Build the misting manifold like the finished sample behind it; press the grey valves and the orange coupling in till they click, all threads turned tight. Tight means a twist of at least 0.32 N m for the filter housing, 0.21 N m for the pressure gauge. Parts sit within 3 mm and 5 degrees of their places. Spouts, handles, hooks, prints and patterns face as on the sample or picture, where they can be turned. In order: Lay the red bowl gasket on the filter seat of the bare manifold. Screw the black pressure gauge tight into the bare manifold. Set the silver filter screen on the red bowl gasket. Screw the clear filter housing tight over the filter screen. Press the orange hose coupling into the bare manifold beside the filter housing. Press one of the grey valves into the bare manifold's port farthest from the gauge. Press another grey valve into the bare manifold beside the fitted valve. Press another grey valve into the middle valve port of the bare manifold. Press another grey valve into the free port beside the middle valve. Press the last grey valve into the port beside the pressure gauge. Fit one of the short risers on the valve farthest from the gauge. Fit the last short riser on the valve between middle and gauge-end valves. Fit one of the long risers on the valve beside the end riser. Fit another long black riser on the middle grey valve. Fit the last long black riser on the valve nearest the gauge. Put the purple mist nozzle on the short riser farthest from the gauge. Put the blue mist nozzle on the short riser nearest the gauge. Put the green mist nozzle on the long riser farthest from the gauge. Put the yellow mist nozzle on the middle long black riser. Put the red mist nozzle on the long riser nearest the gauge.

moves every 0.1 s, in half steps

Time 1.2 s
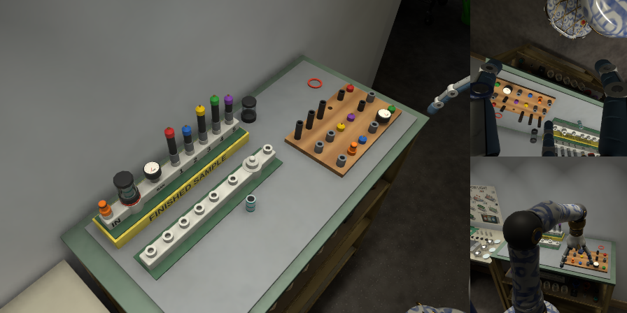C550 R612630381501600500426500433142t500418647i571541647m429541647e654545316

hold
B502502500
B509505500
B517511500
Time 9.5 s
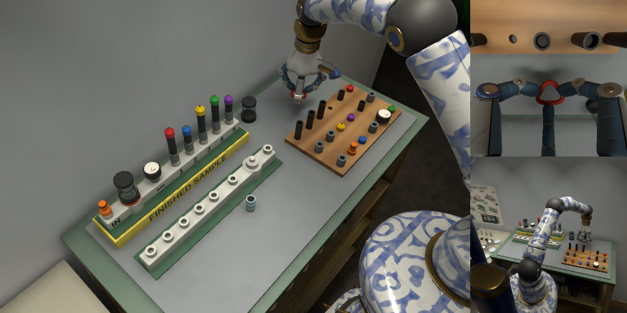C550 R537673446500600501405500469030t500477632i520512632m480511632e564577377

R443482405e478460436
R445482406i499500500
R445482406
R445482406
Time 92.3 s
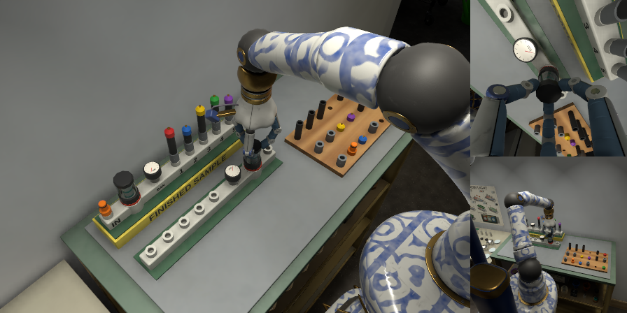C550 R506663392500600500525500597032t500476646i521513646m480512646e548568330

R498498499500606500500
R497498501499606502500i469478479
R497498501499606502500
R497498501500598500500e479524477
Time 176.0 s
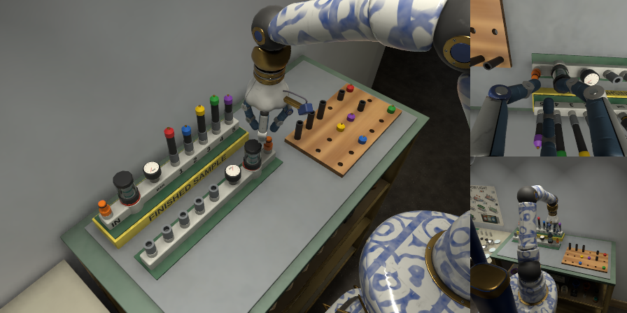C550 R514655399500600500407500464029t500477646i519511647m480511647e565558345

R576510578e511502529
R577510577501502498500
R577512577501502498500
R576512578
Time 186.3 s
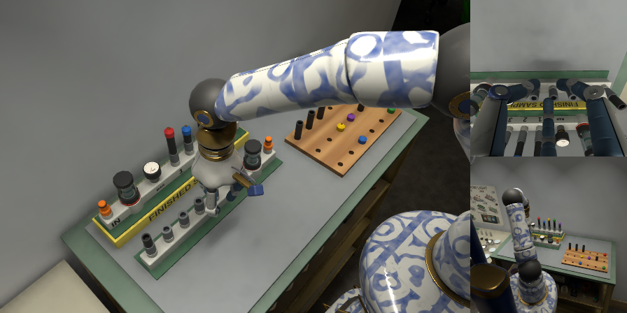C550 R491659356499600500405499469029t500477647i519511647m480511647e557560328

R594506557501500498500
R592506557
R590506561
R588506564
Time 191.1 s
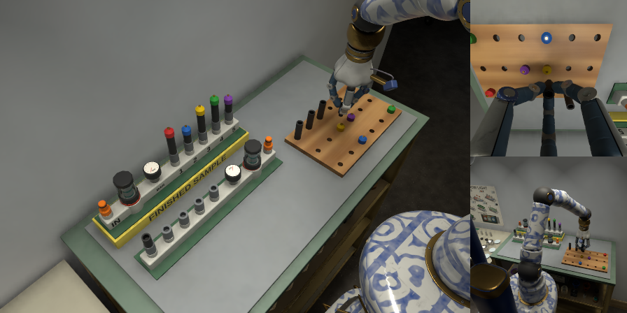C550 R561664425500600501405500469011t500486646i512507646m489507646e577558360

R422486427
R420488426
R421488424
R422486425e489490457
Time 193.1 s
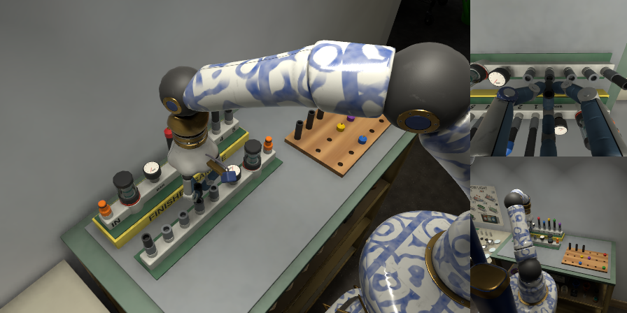C550 R477659360501600501405501469011t500486646i512507646m488506646e548568331

R497508501499500502500
hold
R502498501
hold
hold
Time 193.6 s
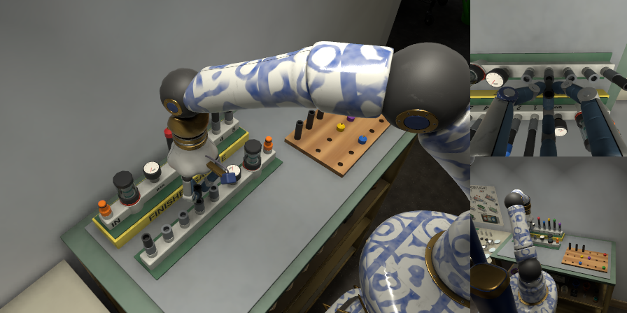C550 R477659360500600500405500469011t500486646i512507646m488506646e548568331

R502506501t500519489i477487484m523487484
R501512498t500520488i476486482m524486482
R501514498i475486482
R500512500
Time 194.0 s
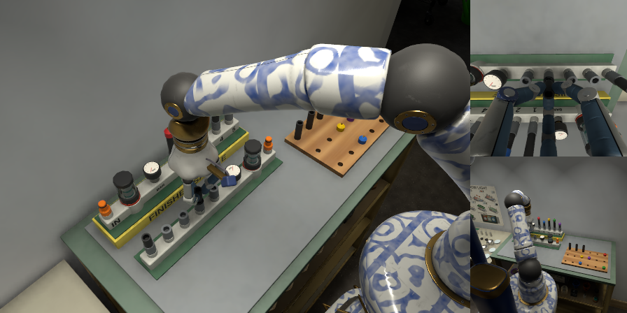C550 R477661360500600500405500469011t500487646i512507646m488507646e547568331

R499512502
R500516500
R500524500
R500530500
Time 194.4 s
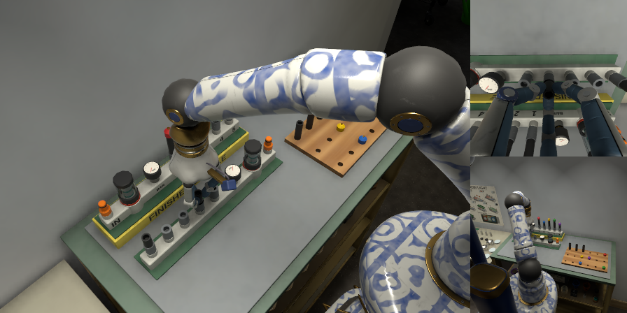C550 R477664360500600500405500469011t500487646i511508646m488506646e546569331

R500526500
R500528500
hold
hold
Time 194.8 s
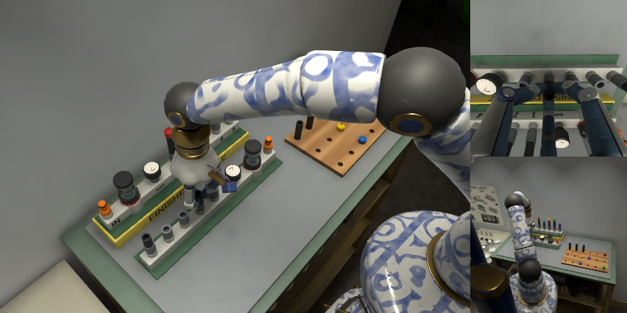C550 R477665360499600500405499469010t500487645i511508645m488507645e546570331

R500512500t500514492i482488488m519489488
R500500500t500505498i493496497m507496497
R500498500t500499500i500500501m500500501
R500498500t500499500i500501500m499500500
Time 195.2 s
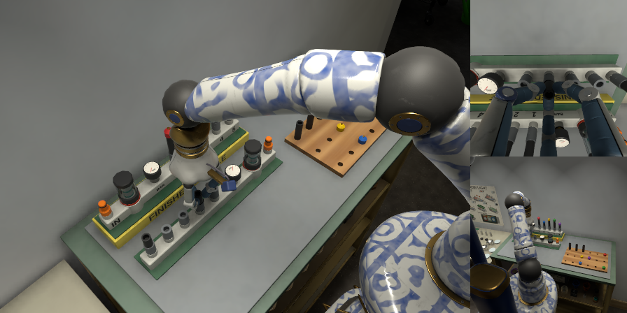C550 R477665360500600500405500469014t500485646i513508646m487507646e546569331

R500498500t500499499i501501499m499501499
Rt500498499i501501499m499501499
Rt500495500i504502500m496502500
Rt500494501i506503501m494503501
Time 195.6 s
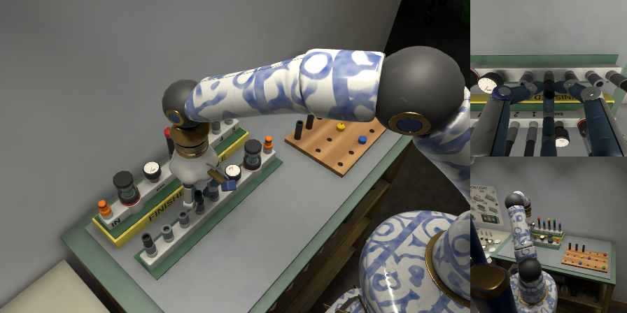C550 R477665360500600500405500469020t500482645i515510646m485509646e546569331

Ri505502501
R500496500t500497501
R500480500
R505464503
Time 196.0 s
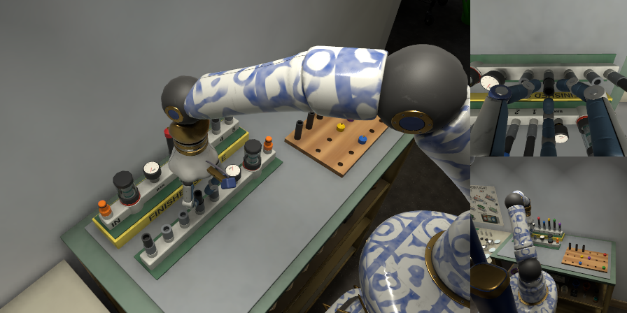C550 R477662360500600500405500469029t500478646i519511646m480511646e547569331

R523454520
R541452541t500499500
R558470560
R569488570e533476518
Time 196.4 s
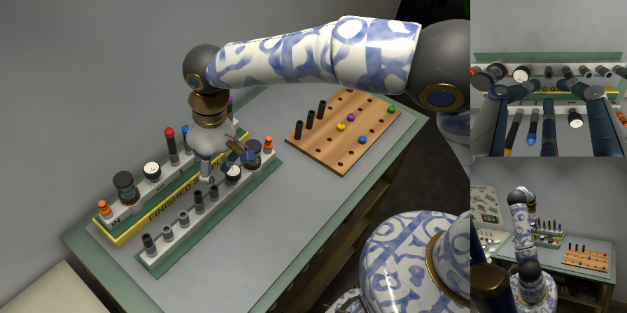C550 R487654370500600500405500469029t500477646i519511646m480511646e554563334

R574498573
R573502570
R572502572
R572504572
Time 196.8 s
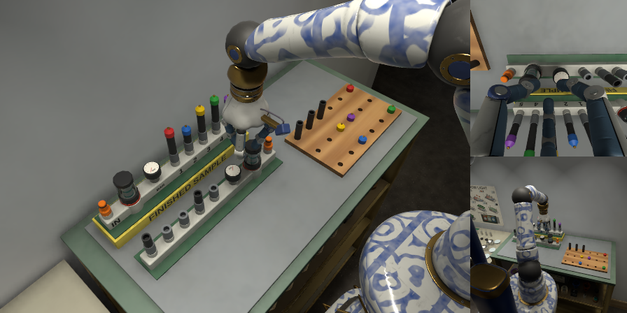C550 R503654386499600500405499469029t500477646i519511646m480511646e561559339

R572504572
R574502573i501500500
R574502573
R572504572
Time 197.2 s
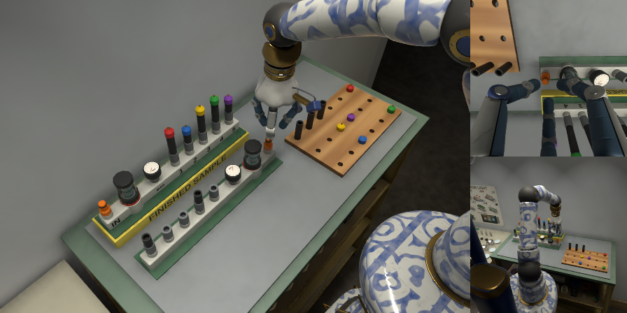C550 R519655402500600499405499469030t500477646i520511646m480511646e566557345

R572508572e509502525
R571516569
R562536562
R550556550
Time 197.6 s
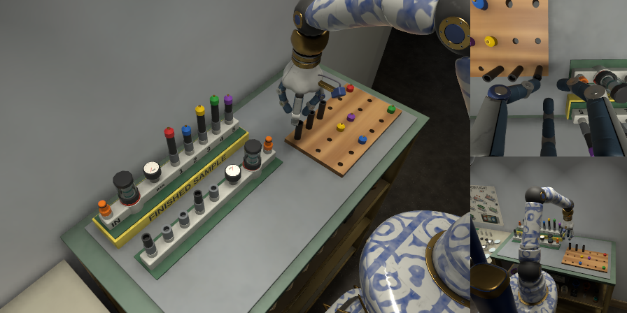C550 R533661416499600499405499469030t500477646i520511646m480511646e568559353

R529566530
R512564511503500499500
R502548501
R500534500
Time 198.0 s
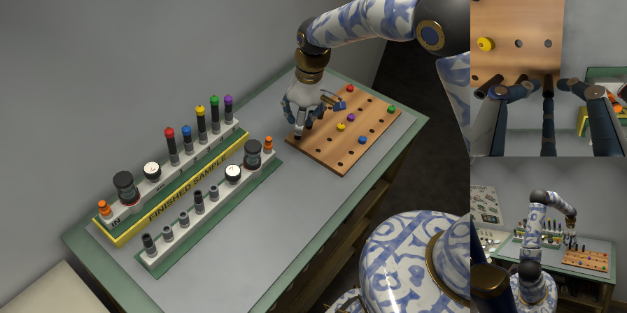C550 R536673419500600500405500469030t500477646i520511646m480511646e565563359

R500518500
hold
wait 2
Rt500502500i498499500m502499500
Rt500504500i496498500m504498500
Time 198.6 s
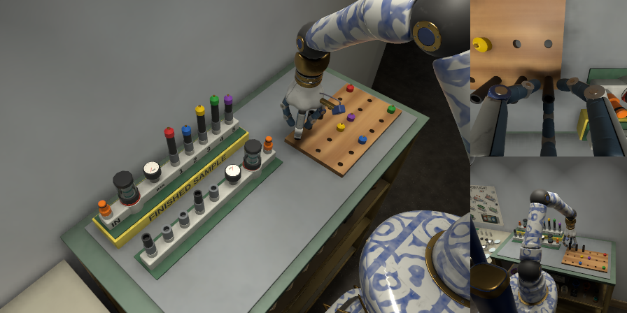C550 R536675419500600500405500469028t500478646i519511646m481511646e564564359

Rt500504500
Rt500504500i496498500m504498500
Rt500504500i496498500m504498500
Rt500504500i496498500m504498500
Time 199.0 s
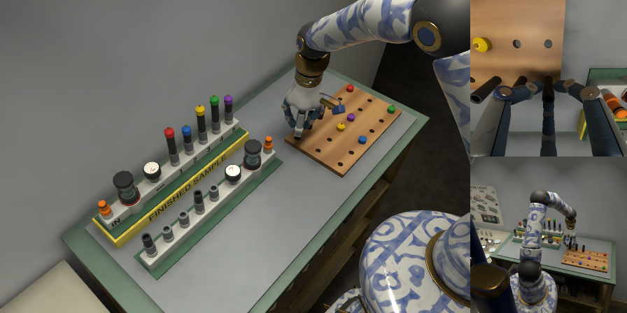C550 R536675419500600500405500469018t500483646i515509647m486508647e564564359

Rt500504500i496497500m504498500
Rt500504500i496497500m504497500
Rt500503499i496497498m504497498
Rt500509496i488493493m512493493
Rt500514492i481489487m519489487
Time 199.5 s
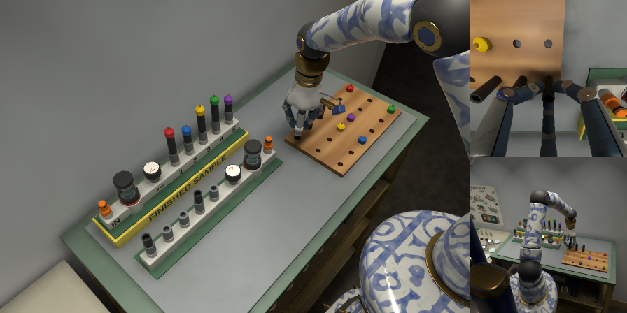C550 R536675419500600500405500469013t500485647i513507647m487507647e564564359

Rt500515491i481489487m520489487
R500498500m519489487
R500484500
R499468497
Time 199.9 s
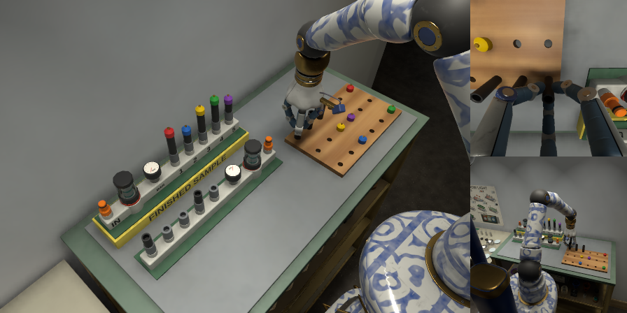C550 R536673419500600500405500469012t500486646i512507646m488507646e564563359

R496450491i482490488m518490488
R488438480
R471442454
R455452429
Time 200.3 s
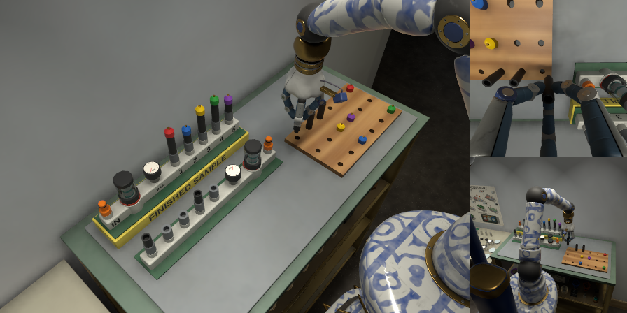C550 R534663415500600501405500469012t500486646i512507646m488507646e568558352

R446470415
R445484413e498488453
R443490409e495492456
R443492409e496494461
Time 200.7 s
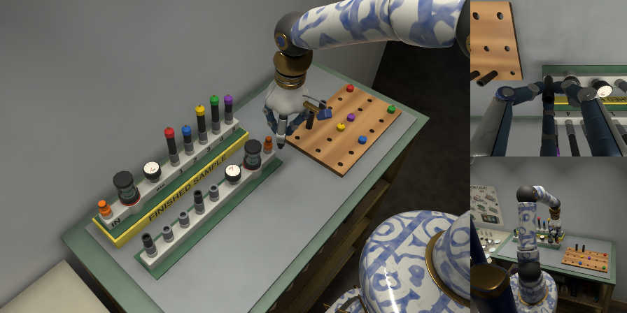C550 R521657395500600501405500469012t500486646i512507646m488507646e569555342

R442492411497500501500e496496466
R439492412
R436492412
R437492415
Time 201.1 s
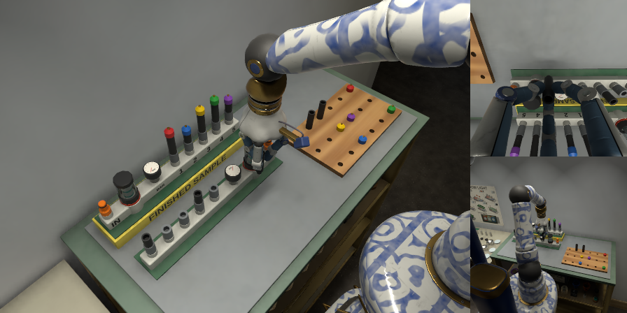C550 R508655375500600500405500469012t500486646i512507646m488507646e567554335

R432490421
R425492424
R420492430
R415492439
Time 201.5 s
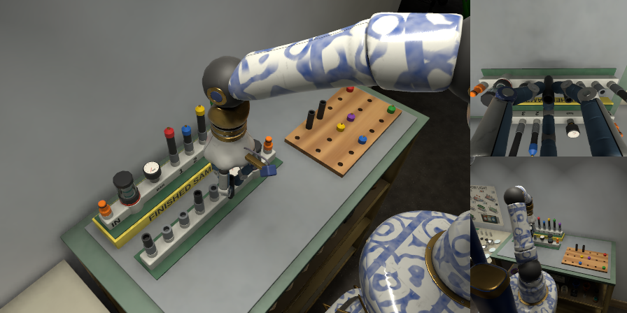C550 R492653359500600500405501469012t500486646i512507646m488507646e560558330

R408492447e443540480
R407494453
R408498456
R416502465
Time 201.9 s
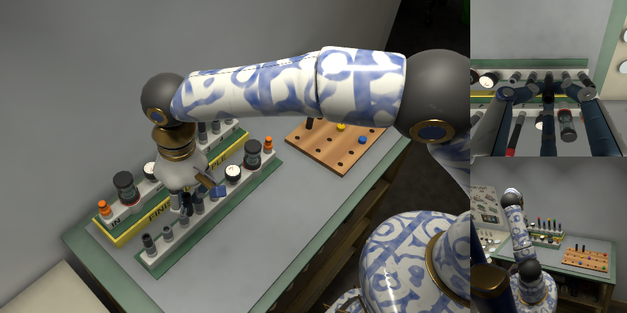C550 R472652348501600500405501469012t500486646i512507646m488507646e547568326

R440512476
R465520485
R485514494
hold
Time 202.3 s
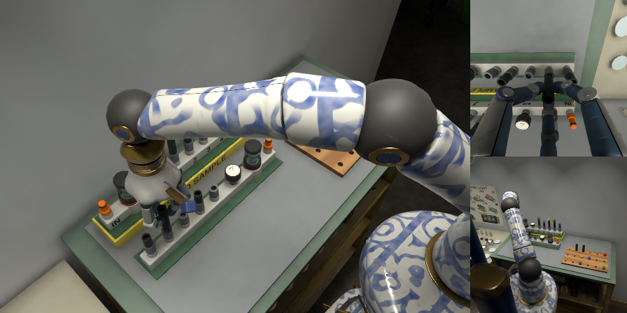C550 R462655344500600500405501469012t500486646i512507646m488507646e540576326

hold
hold
R500500500
hold
R500502500t500518490i478487484m522486484
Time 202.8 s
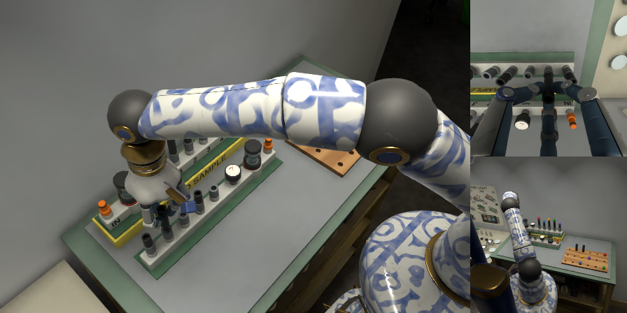C550 R462655344500600500405500469012t500486646i512507646m488507646e540576326

R499508502t500519489i477486483m523486483
R499512502
R500512500m524486482
R500512500
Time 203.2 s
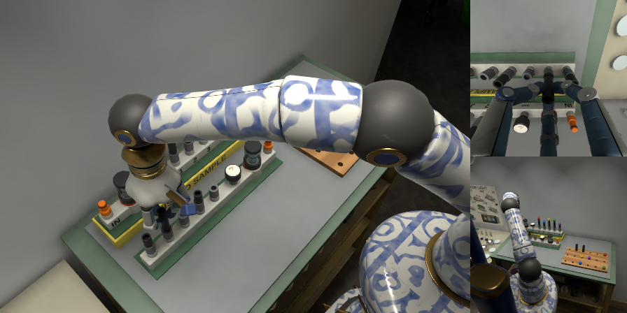C550 R462658344500600500405500469011t500486646i512507646m488506646e539576326

R500514500
R500520500
R501526498
R500526500
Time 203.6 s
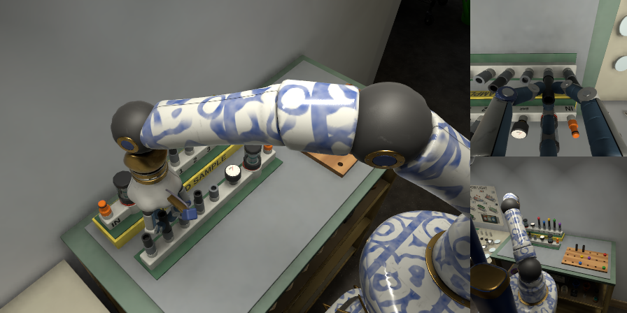C550 R462661344499600500405500469011t500486645i511507645m488506645e539577326

R500526500
R500528500
hold
hold
R500514500t500509496i487493493m513493493
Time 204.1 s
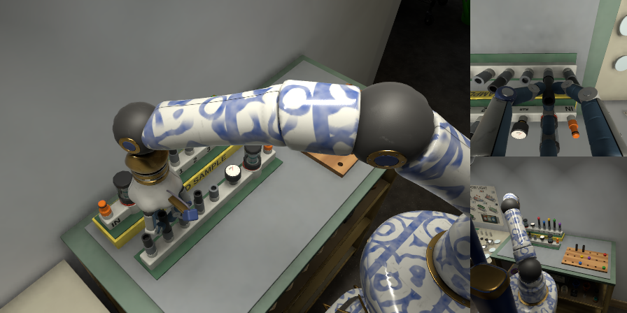C550 R462661344499600500405499469011t500486645i511507645m488507645e539577326

R500502500t500500501i499500500m501500500
R499500502t500499500i501500500m499500500
R500500500t500499500i501500500m499500500
R500500500t500498499i501500499m499500499
Rt500498499i502501499m499501499
Rt500496500i503502500m497502500
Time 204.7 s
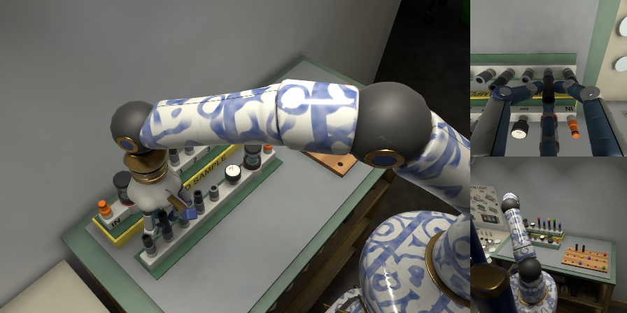C550 R462660344500600500405500469017t500483645i514508645m486508645e539577326

Rt500497500
R500496500i503502501m497502501
R500478500t500498501i503502501m497502501
R503458504t500498501
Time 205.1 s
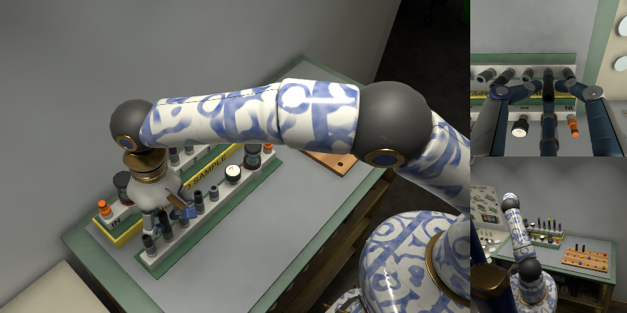C550 R462660344500600500405500469023t500480645i517510645m483510645e539577326

R512436511t500498501i502501501m498501501
R522426521t500498501
R544444545e535462508
R563474564i501500500m499500500
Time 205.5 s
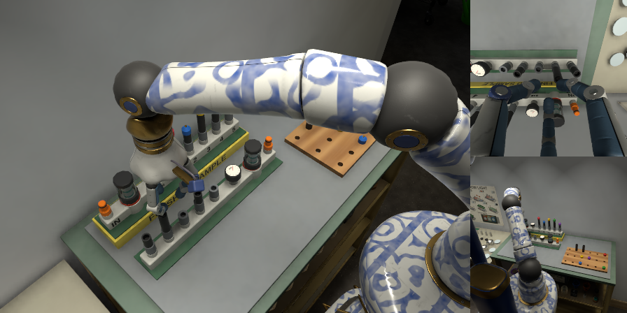C550 R465646347499600500405499469028t500478646i519511646m481511646e545570328

R572496572
R573510575
R573516575
R573516575
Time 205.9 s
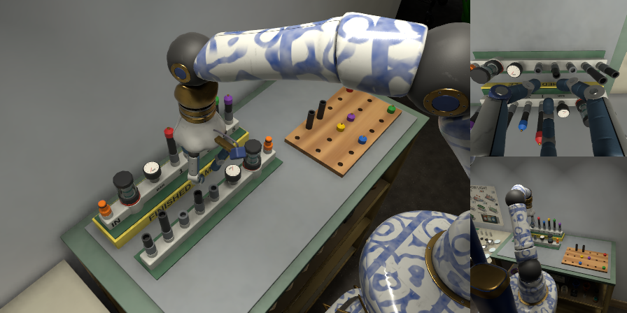C550 R483647365499600500405499469029t500477647i520511646m480511646e555562333

R573514575
R574516577
R575516576
R573516575
